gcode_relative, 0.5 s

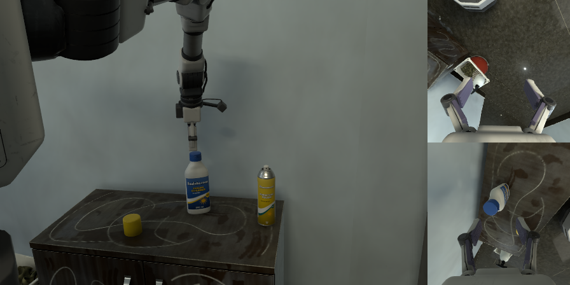R 537 -645 772, 24 -9 -97, -86 44 -26, 68. L 563 247 906, 0 0 -100, 0 100 0, 96. Camera -487 -120 1125, 82 -48 -30, -52 -85 -5

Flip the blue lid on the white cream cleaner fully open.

T1 G91 G1 X13.9 Y-15.5 Z-16.6 A-1.3 B-1.1 C5.4 S68.0
